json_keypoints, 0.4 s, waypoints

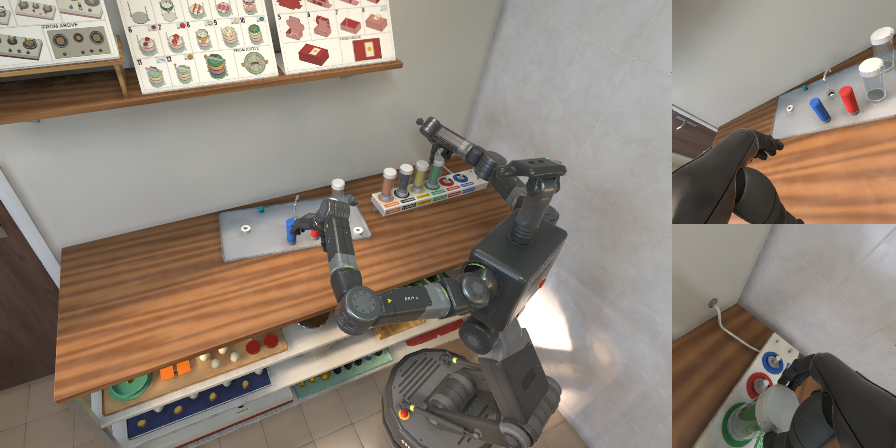R 582 -510 1016, 1 0 -100, -33 -94 0, 54, tips 14 10 124, 24 80 125, 6 80 125, -10 43 56, -22 41 51. L 511 339 1109, 0 0 -100, -100 0 0, 96, tips 15 12 123, 21 -106 124, 4 -106 125, -13 -107 122, -28 -104 102. Base. Camera -201 990 2064, 51 -54 -68, -70 -71 4
{"right": {"points": [581.5, -509.7, 1136.3, 594.5, -475.1, 1016.2, 569.8, -545.4, 1016.4], "thumb": [13.8, 10.4, 124.4], "index": [23.7, 79.7, 125.4], "middle": [6.0, 80.0, 125.3], "ring": [-10.2, 42.9, 56.1], "little": [-21.8, 41.4, 50.8]}, "left": {"points": [511.5, 339.5, 1229.2, 453.2, 339.4, 1109.3, 569.2, 339.5, 1109.0], "thumb": [15.1, 12.0, 123.1], "index": [21.1, -105.7, 124.2], "middle": [4.0, -106.2, 125.3], "ring": [-12.5, -106.9, 121.5], "little": [-28.1, -104.4, 102.2]}, "base": [0.0, 0.0, 0.000]}

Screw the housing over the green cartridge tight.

{"right": {"points": [582.2, -510.2, 1135.9, 587.1, -469.1, 1015.9, 578.0, -551.2, 1015.9], "thumb": [13.8, 7.8, 124.4], "index": [23.6, 85.3, 125.5], "middle": [6.0, 84.0, 125.4], "ring": [-10.2, 42.4, 59.7], "little": [-21.3, 39.4, 54.2]}, "left": {"points": [511.4, 339.8, 1229.0, 453.1, 339.6, 1109.2, 569.1, 339.7, 1108.9]}, "base": [0.0, -0.1, 0.000]}
